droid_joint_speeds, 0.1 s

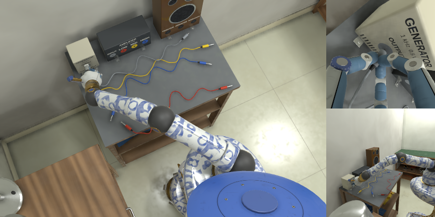R joints -42 66 3 55 114 -38 -29, 706 412 59, 77 -3 -64, 29 -87 39, 4, tips 0 -13 146, 3 2 142, -12 7 146. Torso joints 551. Base. Camera -1 332 1570, 27 -11 -96, -36 -93 0

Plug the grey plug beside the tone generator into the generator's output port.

[-0.27, -0.03, -0.43, 0.29, -0.42, 0.16, 0.74, 0.97, 0.000, -0.041, 0.020, 0.018, 0.008, 0.018, -0.039, 0.020, 0.019, 0.000, 0.000, 0.000, 0.00]
